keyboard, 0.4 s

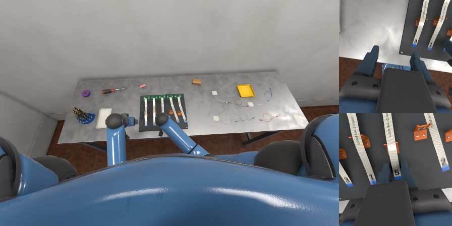R -45 828 354, -3 92 39, 100 0 7, 25. L -243 723 291, -2 93 36, 100 0 6, 70. Camera 864, 0 90 44, 100 0 0

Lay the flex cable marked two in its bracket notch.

R> d15 r17 w2 q2
